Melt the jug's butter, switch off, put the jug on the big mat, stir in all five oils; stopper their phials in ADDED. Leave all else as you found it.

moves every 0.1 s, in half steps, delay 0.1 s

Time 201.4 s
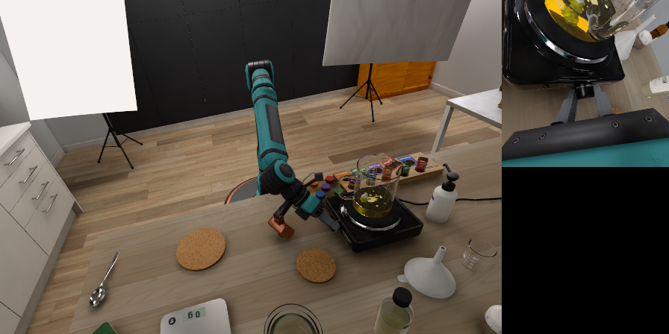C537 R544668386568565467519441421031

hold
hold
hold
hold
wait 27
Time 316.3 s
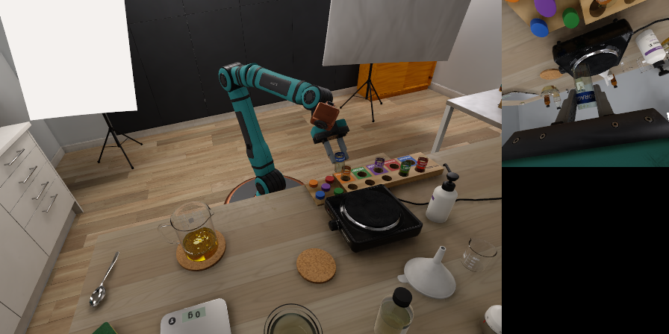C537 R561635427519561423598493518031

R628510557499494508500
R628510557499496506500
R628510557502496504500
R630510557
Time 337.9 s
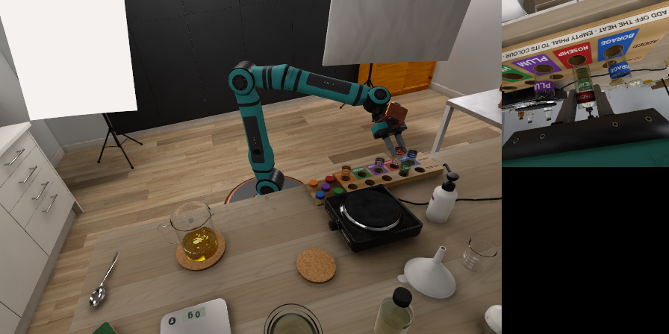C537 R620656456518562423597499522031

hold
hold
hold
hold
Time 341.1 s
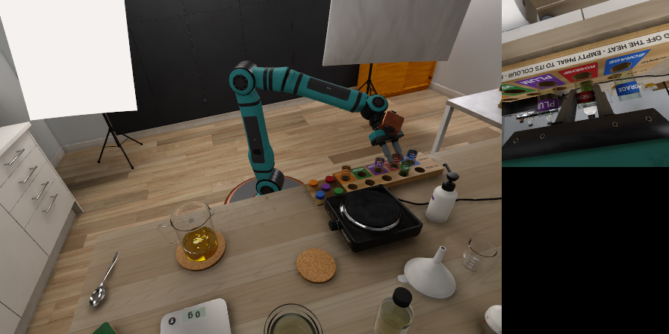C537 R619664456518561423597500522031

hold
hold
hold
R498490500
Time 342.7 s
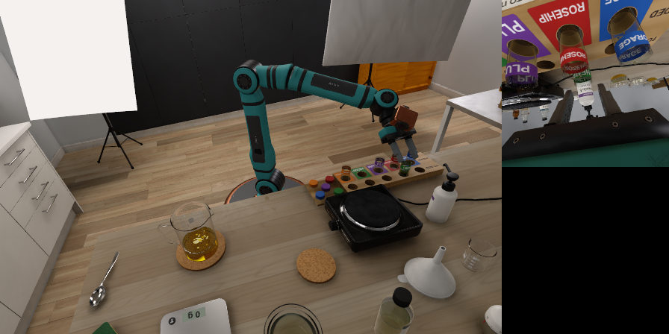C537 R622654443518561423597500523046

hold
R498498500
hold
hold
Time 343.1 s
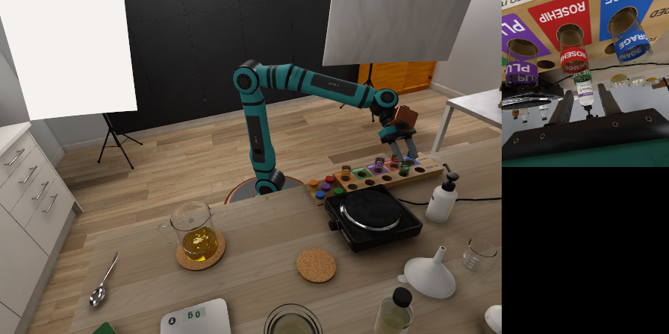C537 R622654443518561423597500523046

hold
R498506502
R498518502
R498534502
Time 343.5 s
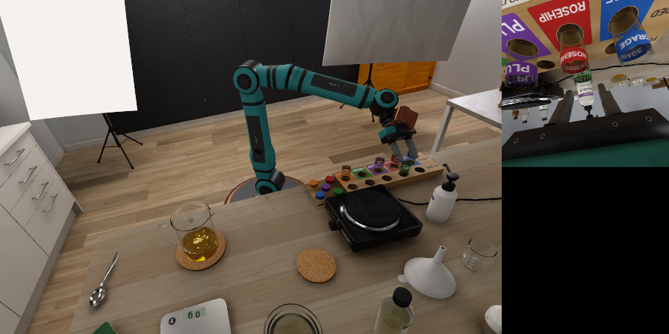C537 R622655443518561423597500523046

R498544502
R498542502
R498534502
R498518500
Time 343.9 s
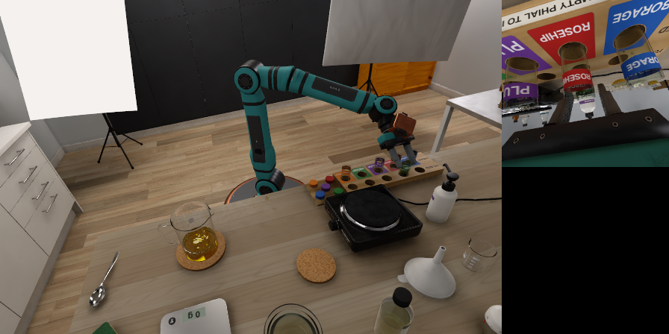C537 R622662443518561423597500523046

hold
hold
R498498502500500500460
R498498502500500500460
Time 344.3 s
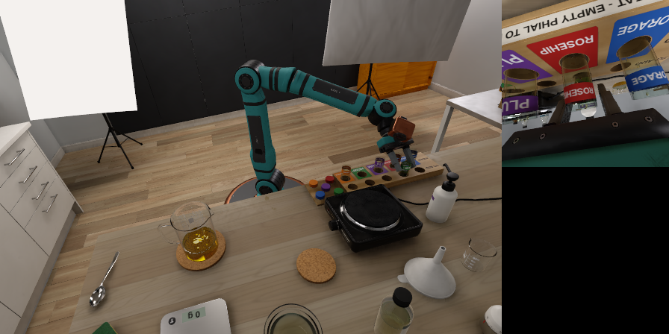C537 R622664443518561423597500523046

R498498502500500500462
hold
R498494502
R498478502
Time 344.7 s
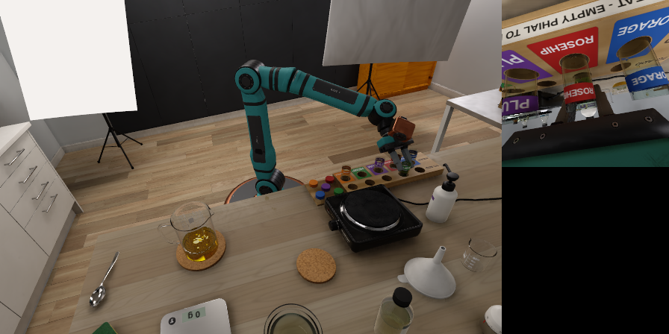C537 R622664443518561423597500523031

R492458499
R469438490
R438428479
R405434469
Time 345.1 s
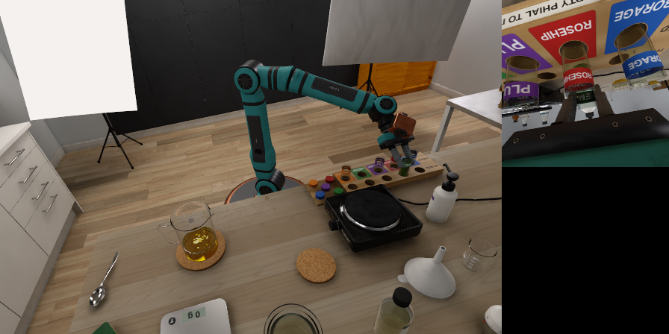C537 R621659443518562423597500523031

R388448461
R378458456
R376462456
R374462456
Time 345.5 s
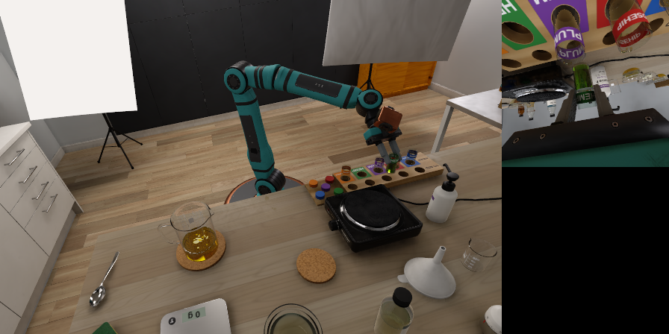C537 R600649435519562424597500523031

R376462456
R376464456498502498500
R376464456498504498500
R374466456498506496500
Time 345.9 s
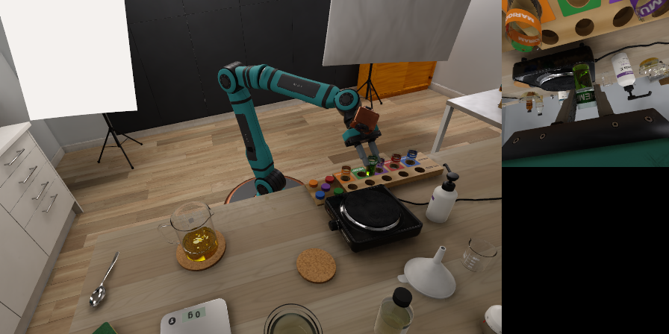C537 R579643427519562423597499523031

R374466454499506494500
R374468454499506492500
R374468454499508490500
R374470456501508488500
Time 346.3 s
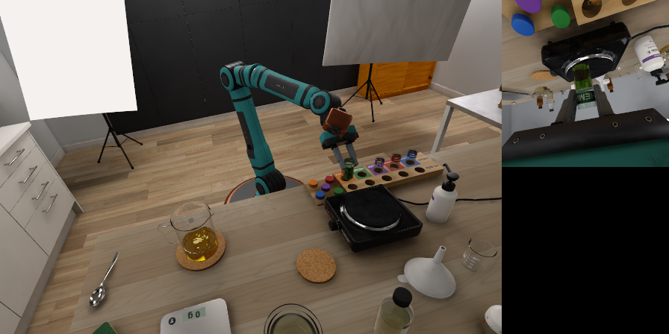C537 R557637419519561423598495520031

R374472454501510488500
R374474454500512486500
R374476454500514484500
R374478454500514482500
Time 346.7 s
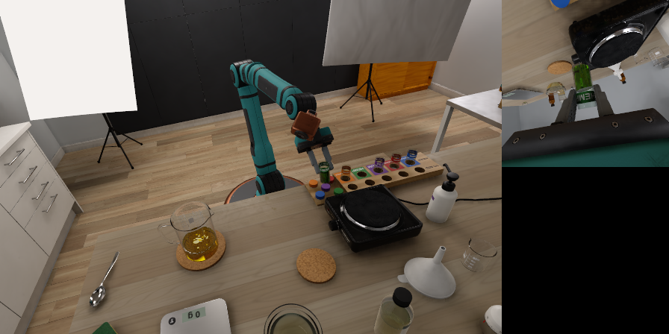C537 R535633411520560422598487515031

R373478452500514480500
R373480452500516478500
R373480452501518476500
R373484452501518474500
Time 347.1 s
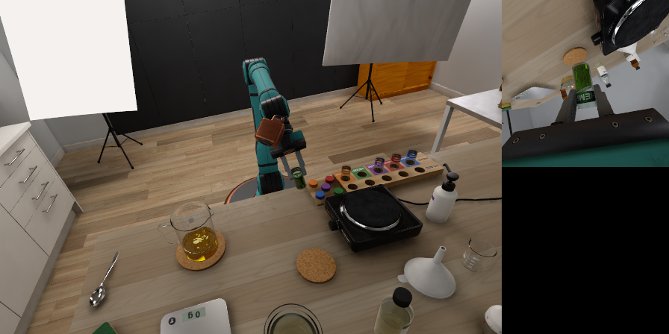C537 R513629403521557421596474507031

R373486452501518472500
R371486451501520470500
R371488451502522468500
R371490451502524466500
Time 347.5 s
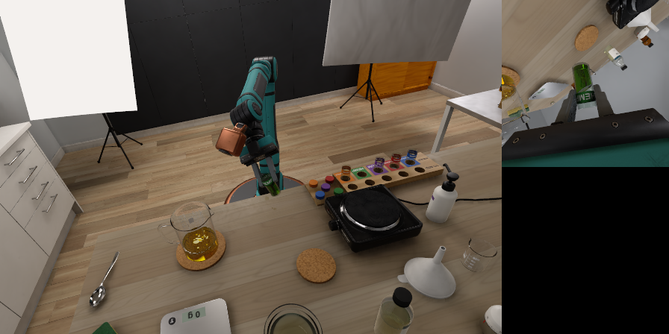C537 R491627394522555419591458496031

R373490452502524466500
R373492452502524464500
R373492452502524464500
R373494452502524464500
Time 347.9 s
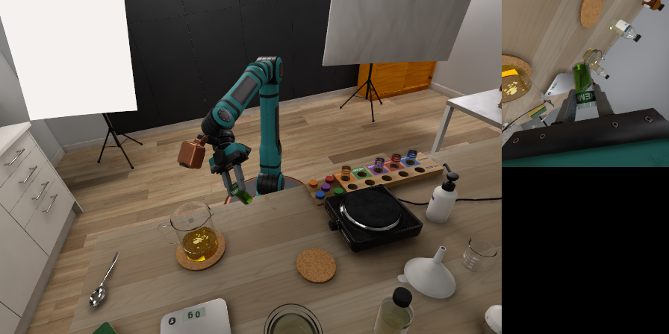C537 R469626385522551417578440484031

R376492454502524466500
R398494462501520470500
R424494473501518472500
R459494485508530449500
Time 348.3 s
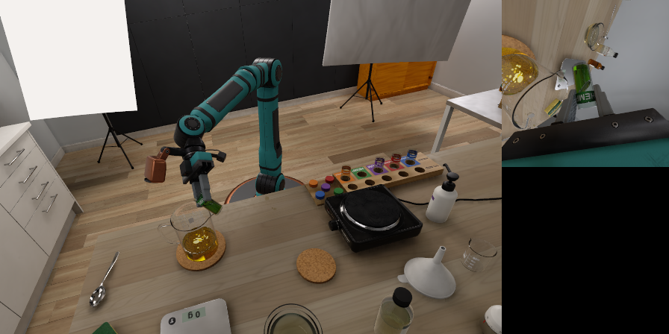C537 R448625377521548415561426473031

R482496496517546421500
R498496502523554404500
R502496502523552404500
R502496502522546414500
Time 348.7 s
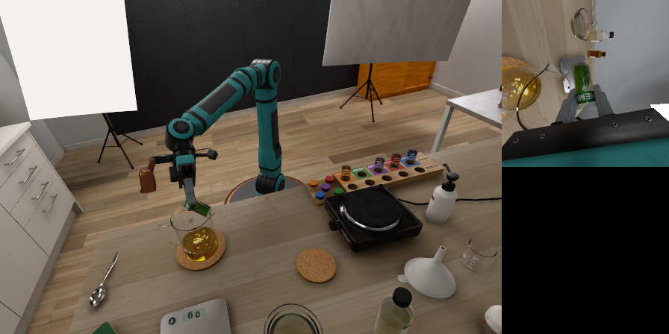C537 R445625376520546414513411455031

R502498502519542422500
R502498502518540428500
R502498502518538430500
R502496502518536432500
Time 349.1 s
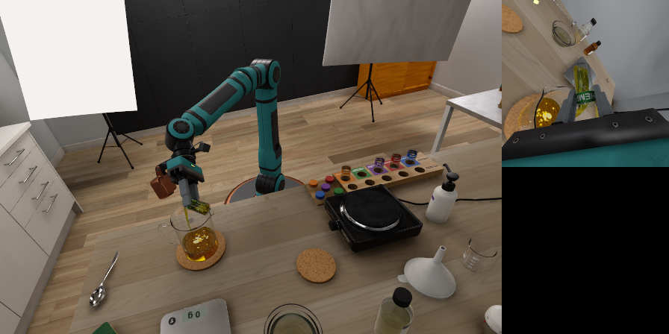C537 R445625376520547414459424449031

R502496504515534435500
R502496504515534437500
R502496504513532441500
R502498502512530443500
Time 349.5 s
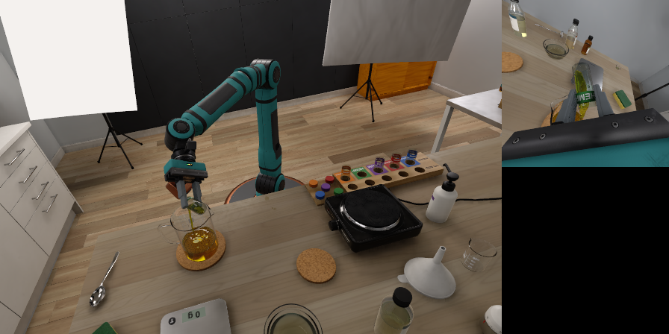C537 R445625376520547414424452456031

R502498502512526451500
R502498502508518467500
hold
hold
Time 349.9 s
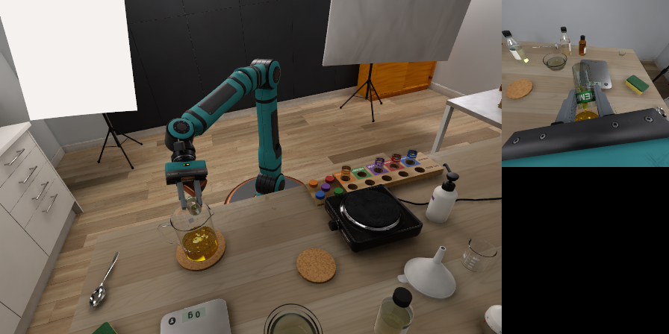C537 R445625376520547414409477466031

hold
R502496502500500500500
hold
hold
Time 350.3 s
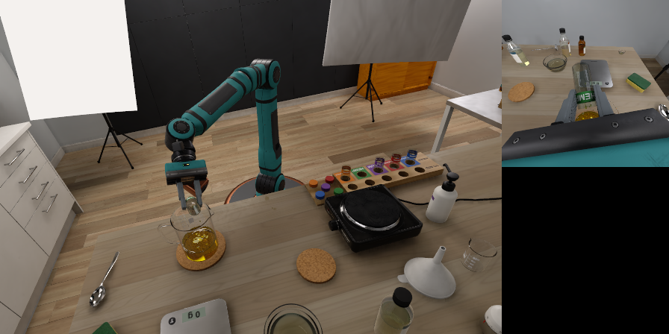C537 R445625376520547414408478466031

hold
hold
hold
hold
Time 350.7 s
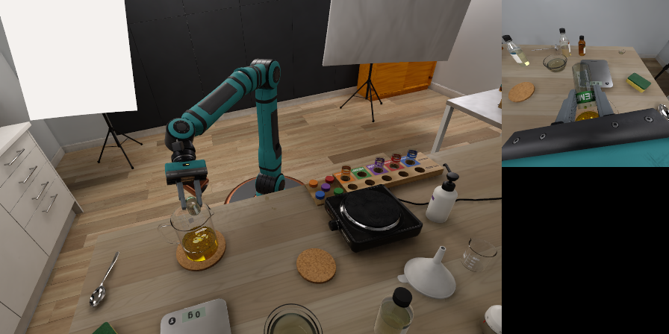C537 R445625376520547414408478466031

hold
hold
hold
hold
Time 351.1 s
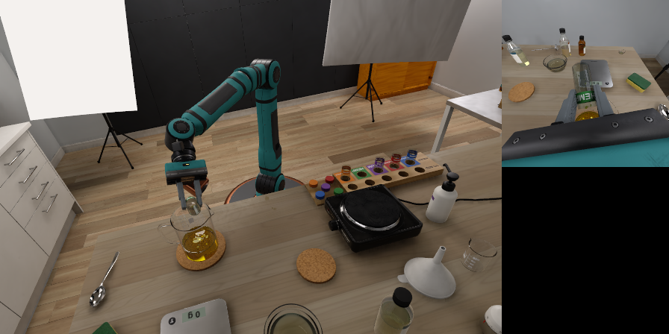C537 R445625376520547414408478466031

R502496504490480539500
R502496504481458578500
R502498504474442606500
R502498502473440614500
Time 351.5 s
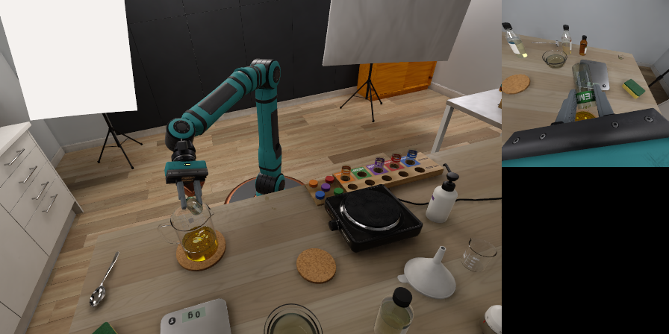C537 R445625376520547414424452456031

R500498502471438615500
R502496502471438615500
R502496502473438616500
R504496504474442610500
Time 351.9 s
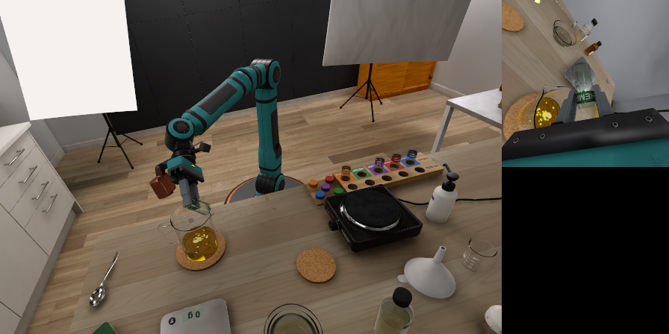C537 R445625376521547414492413451031

R519498512481456582500
R538502522488470551500
R568504538494478534500
R593508551496478532500
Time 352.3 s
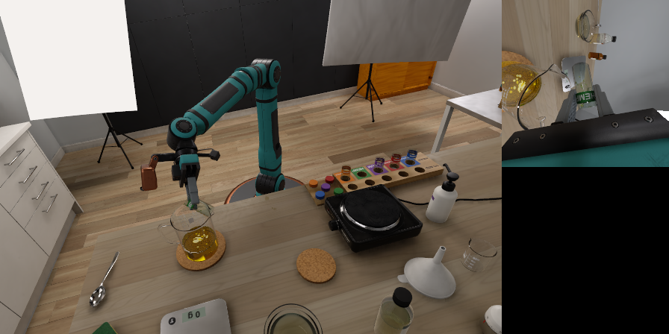C537 R447625377520547414542417464031

R608510558496478536500
R614512561496476538500
R616512561498476538500
R616512561498474536500
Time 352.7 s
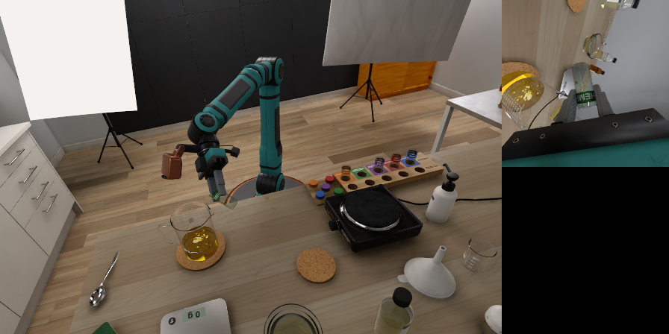C537 R467627387521550416565429474031

R616510561498474536500
R614512561496474536500
R614512561496474538500
R614512561496476538500
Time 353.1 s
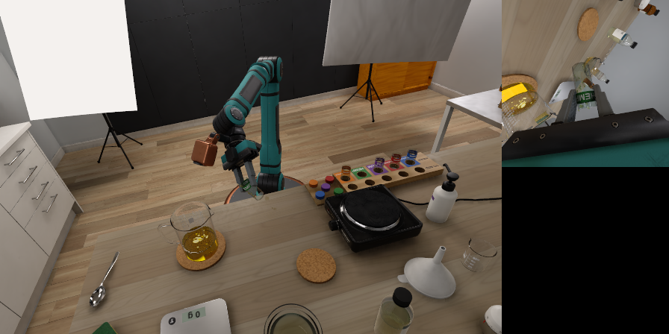C537 R487630397522554418583446487031

R614512563498476536500
R614510563498476536500
R616512561498476534500
R616510561497478530500
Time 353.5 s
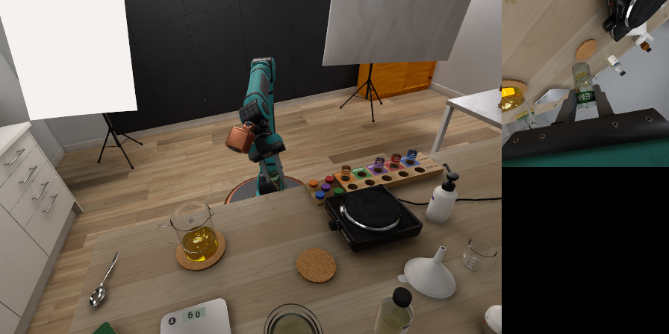C537 R507632408520557420594466500031

R612510559497480526500
R608510558497482524500
R606510556500486522500
R606510556500486518500
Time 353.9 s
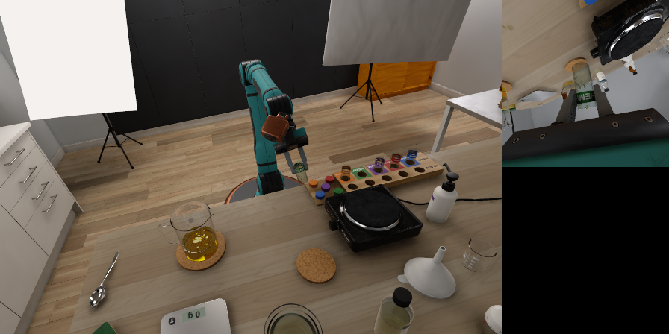C537 R527635418519559422598483512031

R607512554500488516500
R609512554500488514500
R609512554499490512500
R610512557499492510500
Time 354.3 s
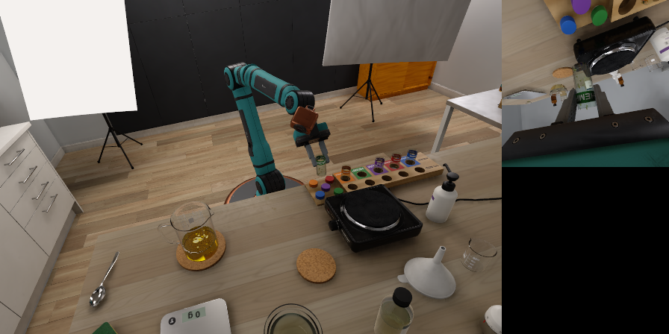C537 R545637428518560423598494518031

R612512557501494508500
R616512559501496506500
R618514560502496504500
R618518560
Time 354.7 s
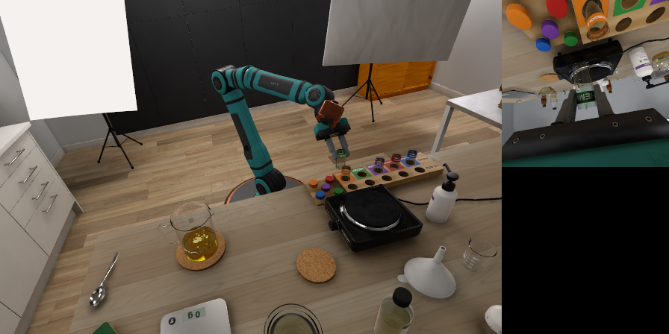C537 R565639437518561423598499522031

R611534555
R591562546
R565582533
R534580518
